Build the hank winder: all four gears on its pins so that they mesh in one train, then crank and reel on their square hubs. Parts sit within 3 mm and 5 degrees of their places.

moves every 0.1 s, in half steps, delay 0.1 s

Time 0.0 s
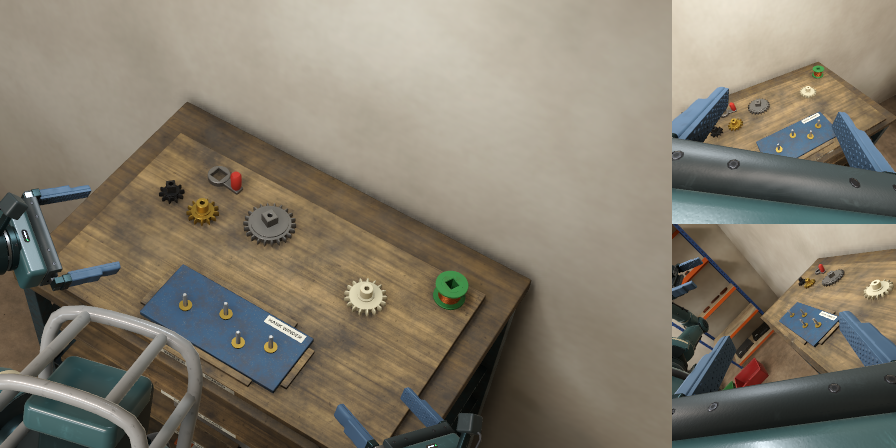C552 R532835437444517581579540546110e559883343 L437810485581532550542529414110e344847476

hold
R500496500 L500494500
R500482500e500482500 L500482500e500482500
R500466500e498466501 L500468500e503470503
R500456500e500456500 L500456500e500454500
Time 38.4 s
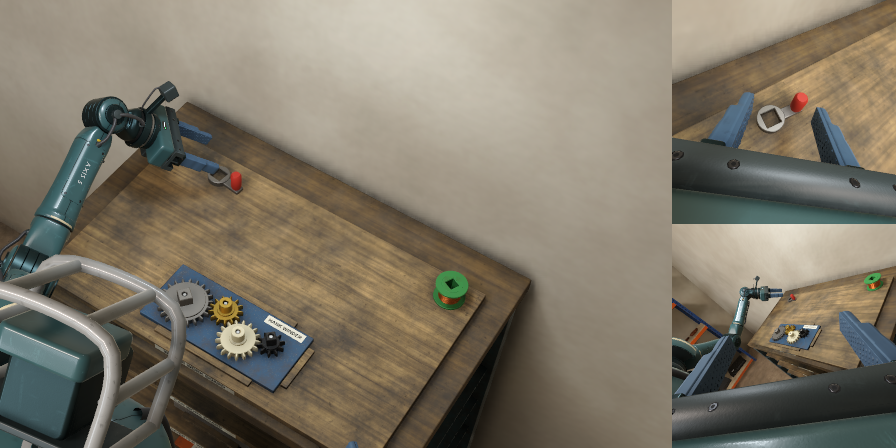C552 R536813407476517596590540516110e529861310 L466876581577560519524499403062e399863502

hold
L500502500500500500500
hold
hold
L504512500
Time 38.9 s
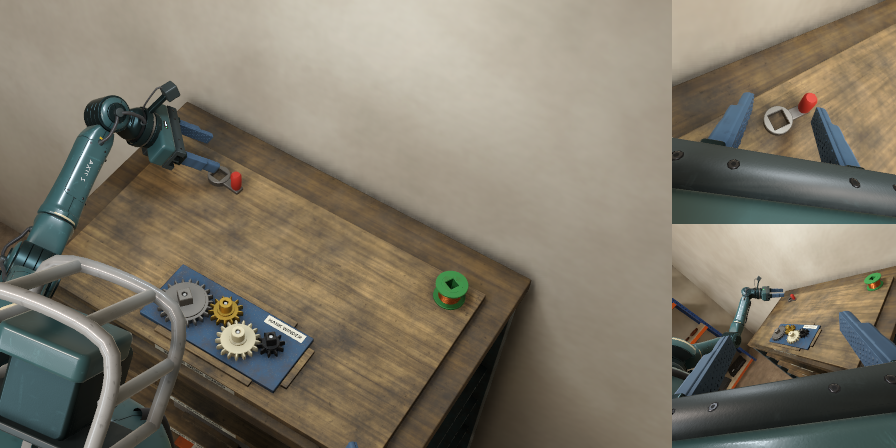C552 R536813407476517596590540516110e529861310 L466878583577560519524500403062e401862503

L509524501
L513536501
L513544501
L512544502
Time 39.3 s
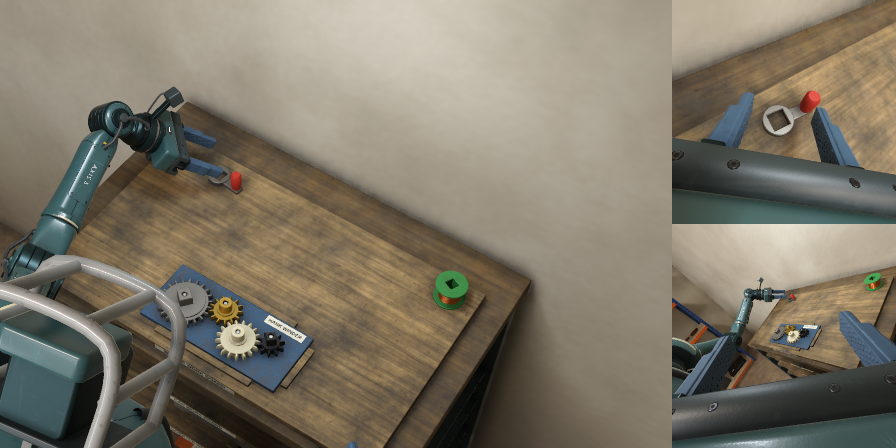C552 R536813407476517596590540516110e529861310 L468882583577560519524500403062e402863502

L509540501
L506532500
L502522499
L500512500
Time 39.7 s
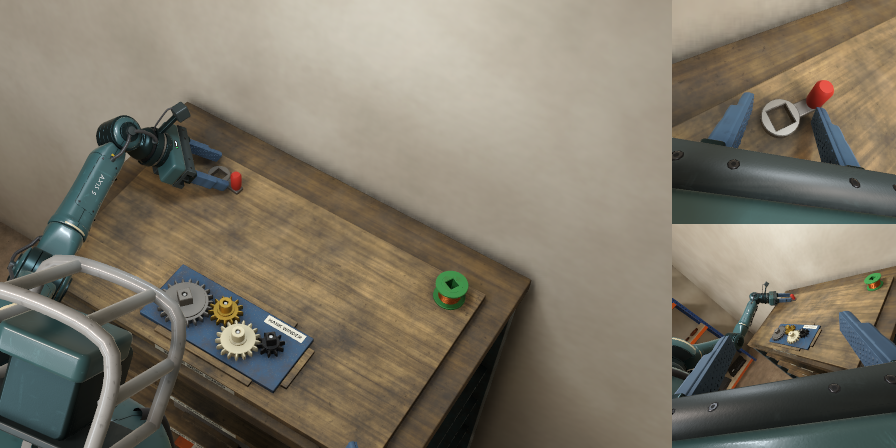C552 R536813407476517596590540516110e529861310 L470891583577560519524500403062e404864501

hold
hold
L500498500500500500460
L500498500500500500460
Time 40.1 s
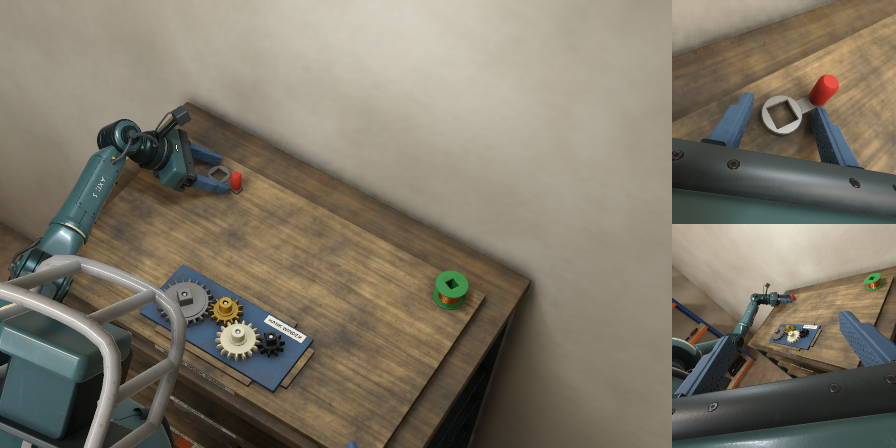C552 R536813407476517596590540516110e529861310 L470892583577560519524500403062e404864501

L500500500500500500460
L500500500500500500460
L500500500500500500460
L500502500500500500490
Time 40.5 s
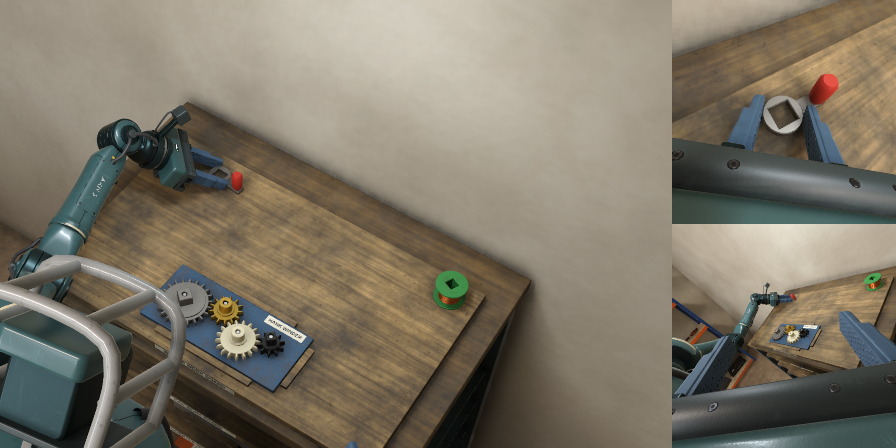C552 R536813407476517596590540516110e529861310 L470892583577560519524500403041e404864501

L500502500500500500490
L500502500500500500490
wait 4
L500490500
L499476498
L499454492500502500500e496500500
L497442477499504498500
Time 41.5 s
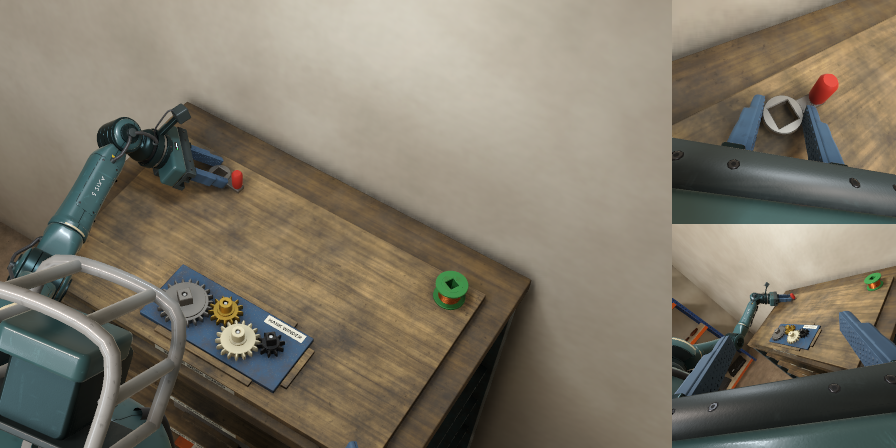C552 R536813407476517596590540516110e529861310 L470890583577561519524500403041e404864501

L494442455499510498500
L491448432500516500500
L490462413500520500500
L490478402499524498500
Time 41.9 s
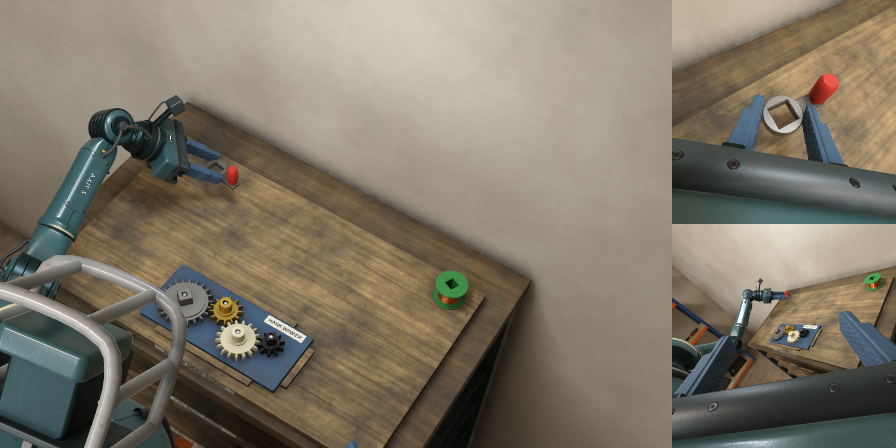C552 R536813407476517596590540516110e529861310 L469878573578561514517500401041e398866499

L487488397499526498500e464530461
L487492395499526498500e470530458
L488494394499526498500e469528457
L488494394500524500500e468524459
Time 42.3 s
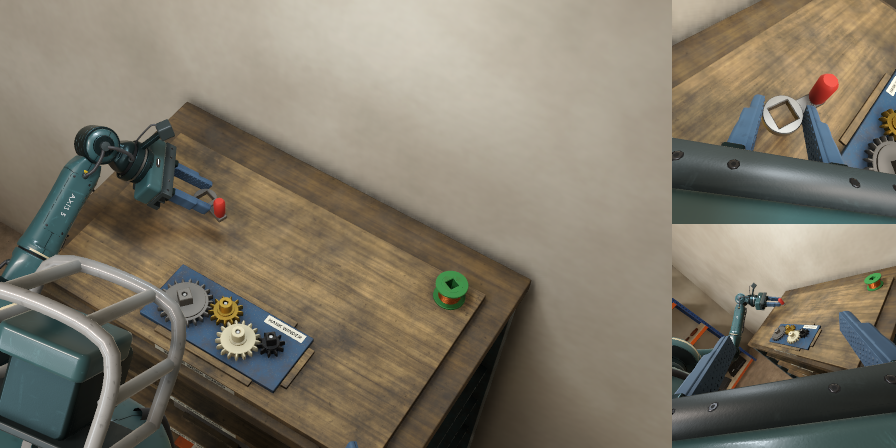C552 R536813407476517596590540516110e529861310 L466875551580560500499500400041e390873491

L488496394500524500500e470522458
L486498395499526498500e474520459
L487498401499524498500
L489502411499522498500
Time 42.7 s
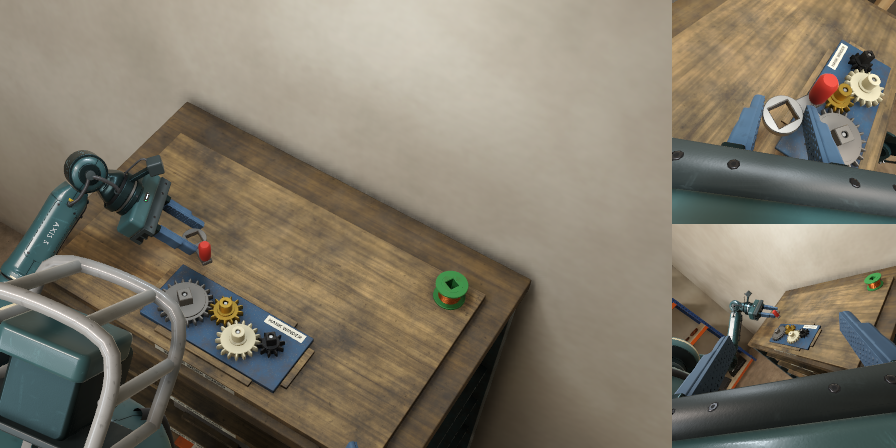C552 R536813407476517596590540516110e529861310 L463874528579560485481501402041e383877482

L492508423499520498500
L493514438500514500500
L496518460500510500500
L498518479
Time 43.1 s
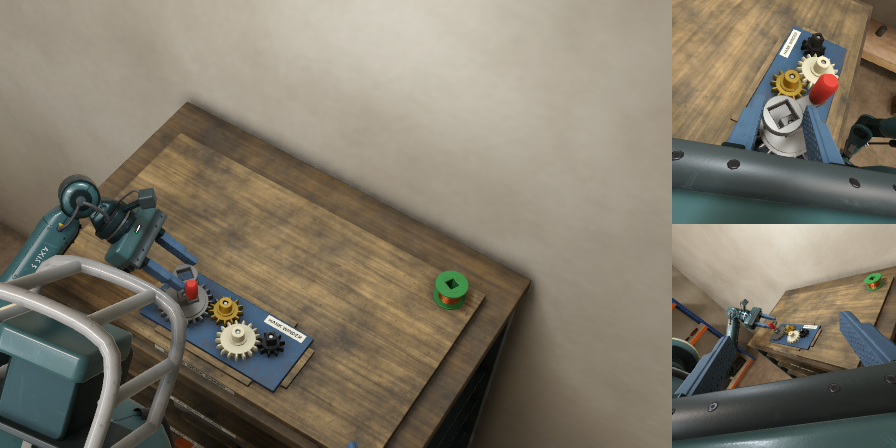C552 R536813407476517596590540516110e529861310 L461876511576560475468501405041e379880474

L499512492
hold
hold
L501506502498502501500
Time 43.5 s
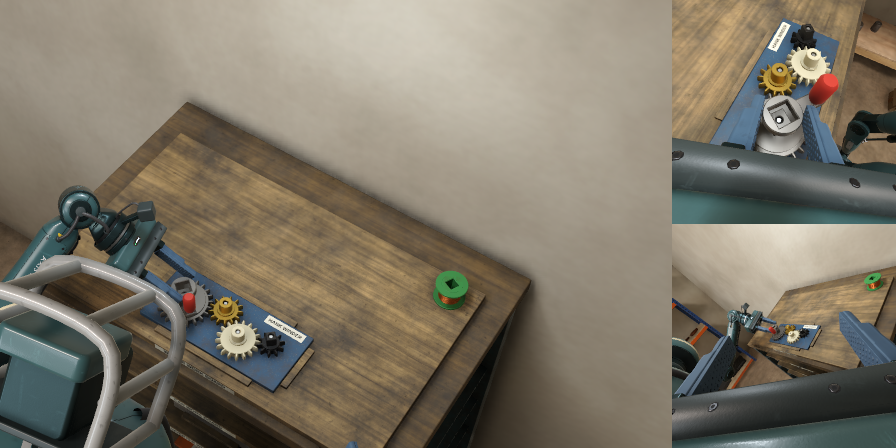C552 R536813407476517596590540516110e529861310 L460878509576560473466501406041e378881471

L501512502499502503500
L501514502
L500516500
L499518498
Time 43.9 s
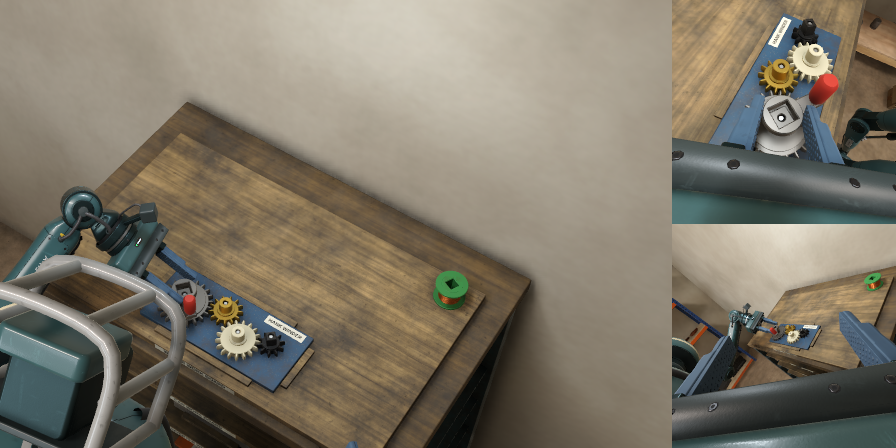C552 R536813407476517596590540516110e529861310 L460880509575560472465500406041e378881472

L500520500
L500518500e507506491
L500514500
L500508500
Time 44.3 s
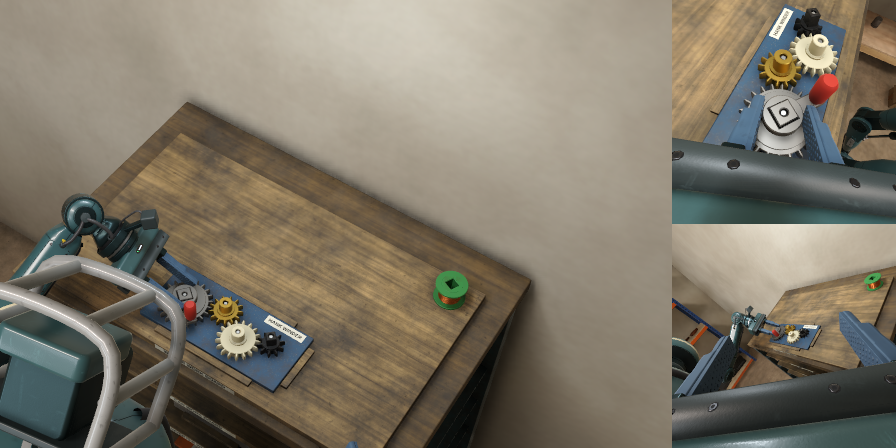C552 R536813407476517596590540516110e529861310 L460885509575560472465500406041e378882469

hold
L500502500498500501500
hold
hold
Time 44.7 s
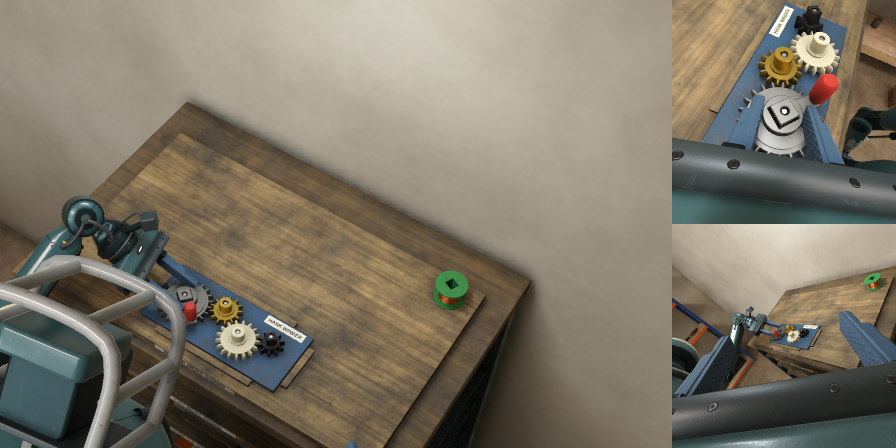C552 R536813407476517596590540516110e529861310 L461885509575560472465500406041e379882469

L500502500500500500515
hold
hold
hold
L500498500
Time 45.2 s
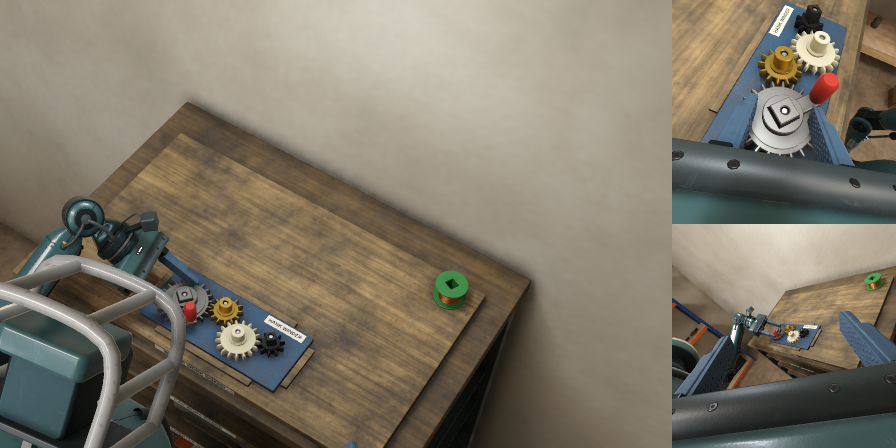C552 R536813407476517596590540516110e529861310 L461885509575560472465500406056e378882469

L500486500
L500470500
L503448501
L513434501500498500500
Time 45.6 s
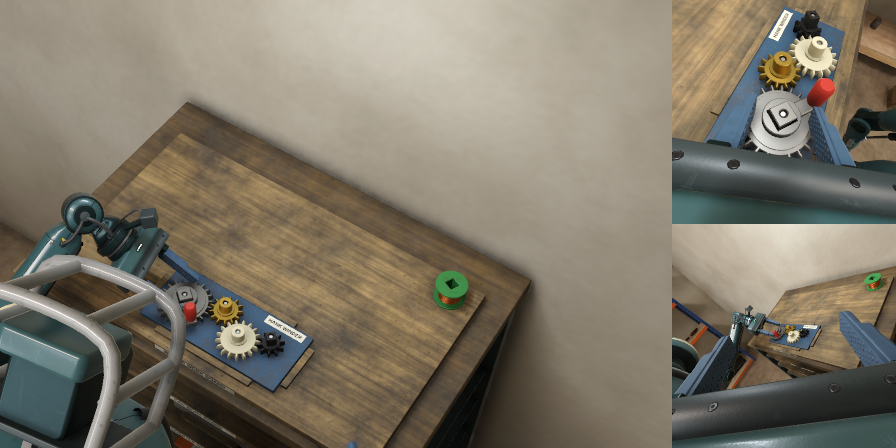C552 R536813407476517596590540516110e529861310 L461882509575560472465500406056e378882470

L545446505500490500500
L580468510500484500520e551504533
L598486511499480498500e565510525
L605494513499478498500e569508519
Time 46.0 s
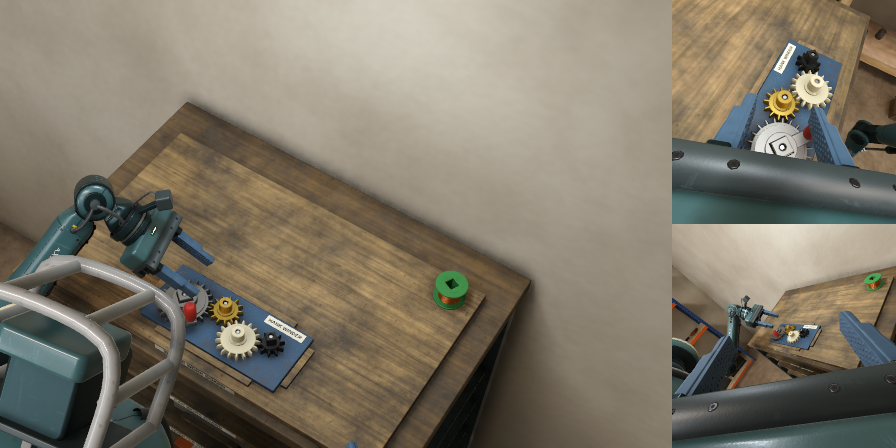C552 R536813407476517596590540516110e529861310 L470871510576560477472500404058e384880478

L607498512501478497500e571506514
L607500512501478497500e576506510
L605500513499478498500e578504506
L605500513499478498500e581500503
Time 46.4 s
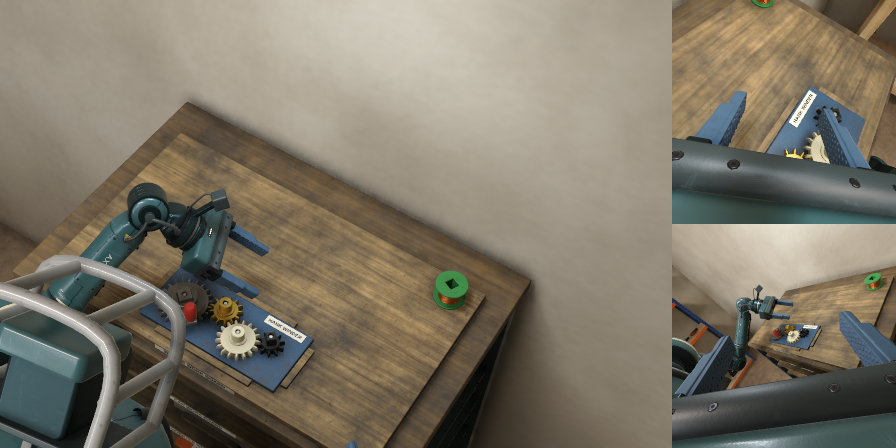C552 R536813407476517596590540516110e529861310 L493870513580559490487500401076e400881482

L607500512502476499500e584498499
L605502513502476499500e585496497
L605502513499478498500e588490492
L607500512499478498500e588484487
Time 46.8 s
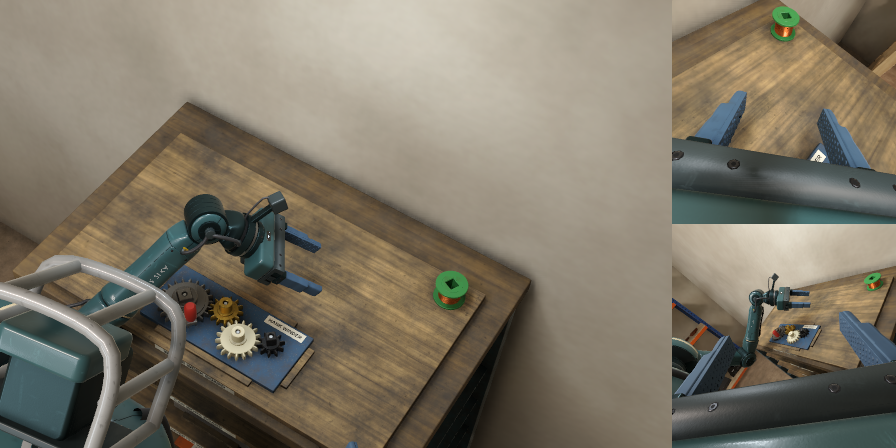C552 R536813407476517596590540516110e529861310 L517870515581559504505500400076e419881483

L607500512502478499500e587478485
L607502512502478499500e586474483
L606502510499478498500e579464493
L606502510499478498500e567452511
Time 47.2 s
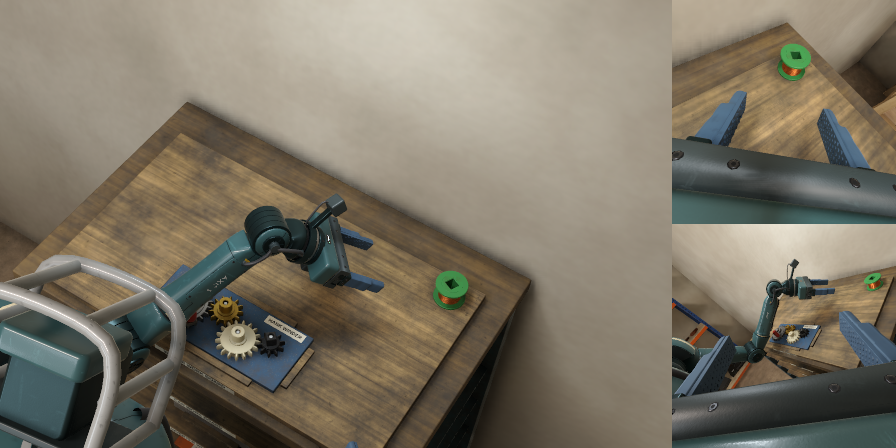C552 R536813407476517596590540516110e529861310 L540870518580558517521500402076e438876480

L602504511502478499500e561440522
L598510511502480499500e560432520
L579526508499486498500e548442512
L557540507499492498500e535456507
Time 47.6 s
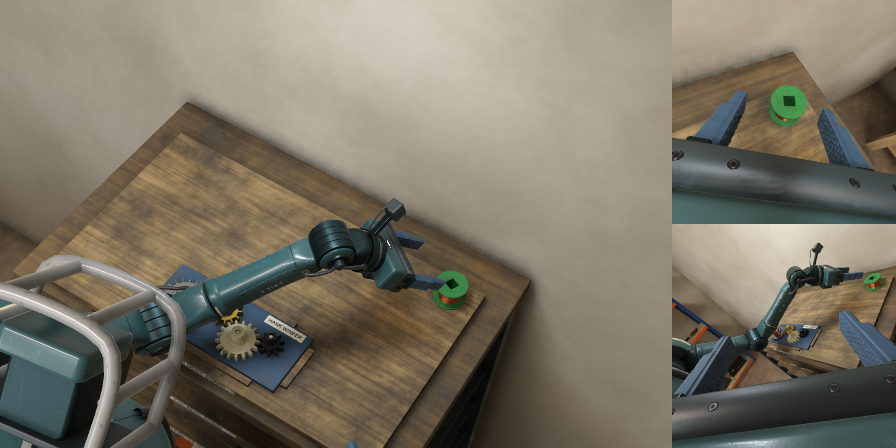C552 R536813407476517596590540516110e529861310 L563871520576557530536501407076e452863484

L533540506e519472505
L519530503e510482504
L509518501e504490505
L502508499
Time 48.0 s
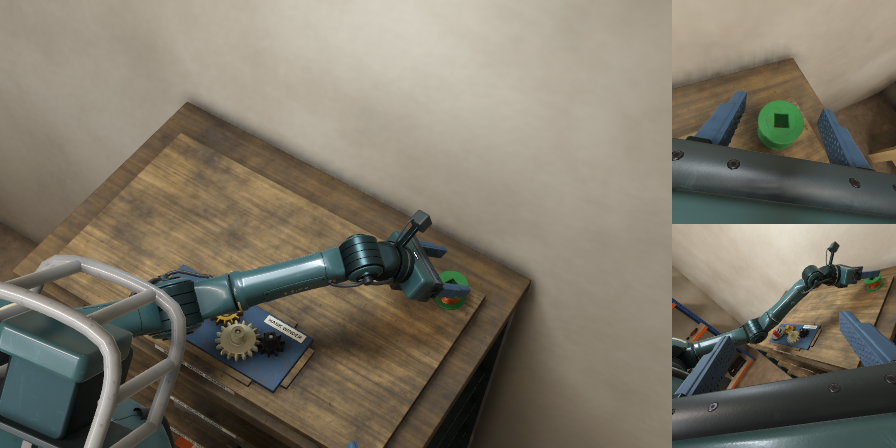C552 R536813407476517596590540516110e529861310 L572878522576557532539500408076e458855485

hold
hold
L503510501
L507518501
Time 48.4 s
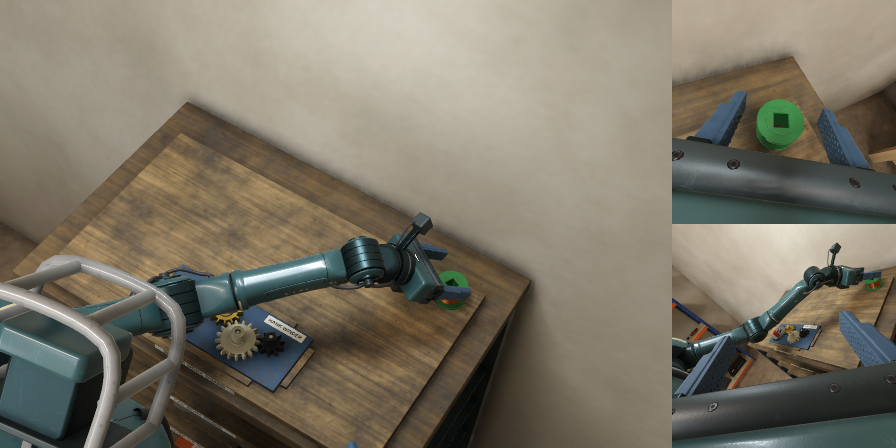C552 R536813407476517596590540516110e529861310 L572879521576557532539500408076e458855485

L509524501e507490501
L506528500e503488507
L501526502e503492507
L501518502e502494504
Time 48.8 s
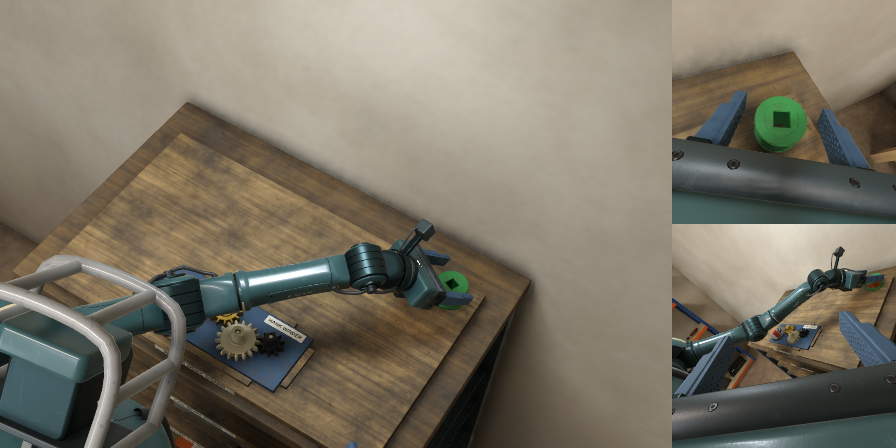C552 R536813407476517596590540516110e529861310 L573884522576557532539500408076e459854485

hold
hold
hold
L500502500500500500460
L500502500500500500460
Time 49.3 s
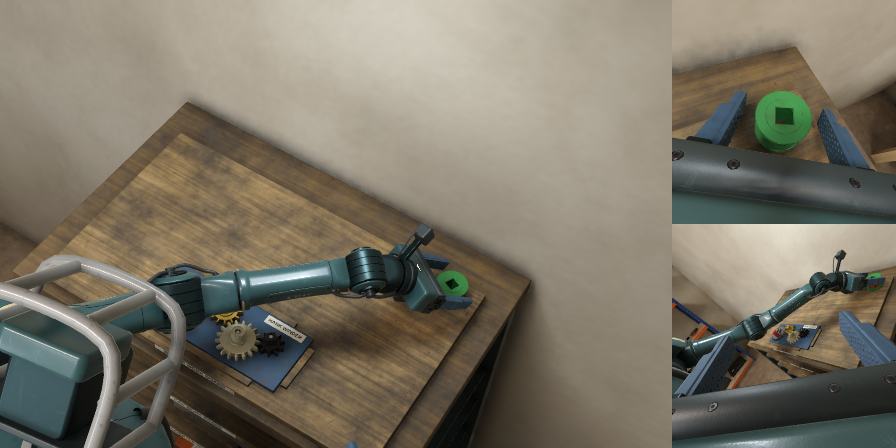C552 R536813407476517596590540516110e529861310 L573886522576557532539500408076e459853486

L499500498501500502460
L499500498500500500460
L500500500500500500460
L500500500498500501490
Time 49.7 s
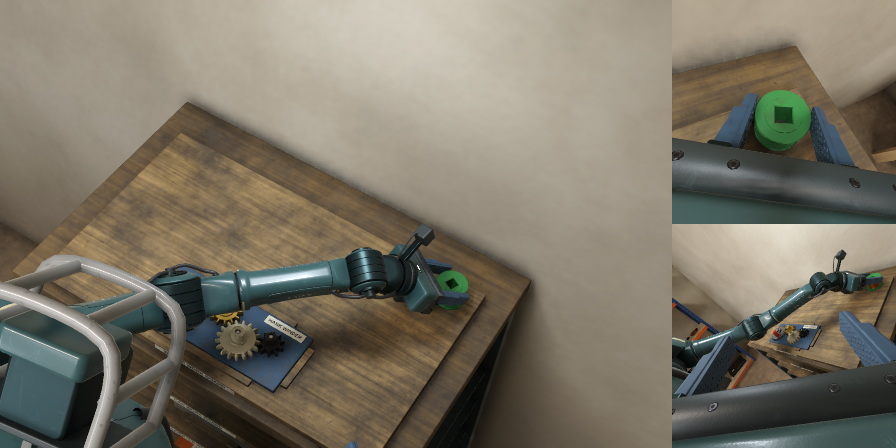C552 R536813407476517596590540516110e529861310 L573886522576557532539500408055e459853486

L500500500500500500490
L500500500500500500490
hold
hold
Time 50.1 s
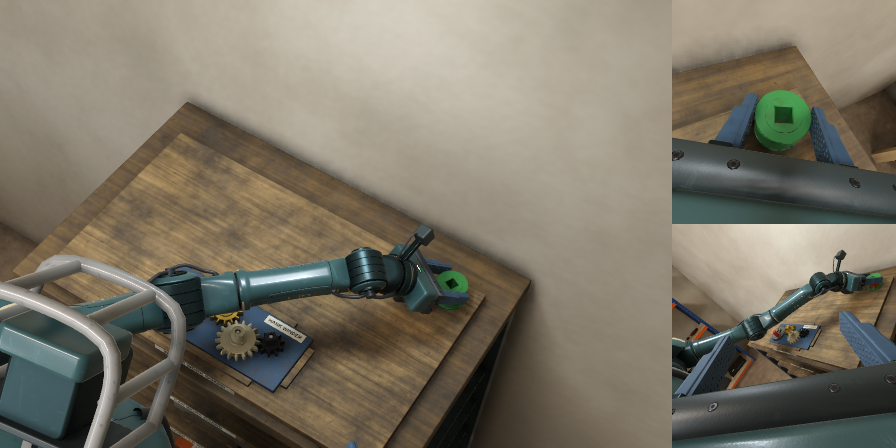C552 R536813407476517596590540516110e529861310 L573886522576557532539500408054e459853486

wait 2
L500490500
L499476498
L492458497
L480446493500502500500
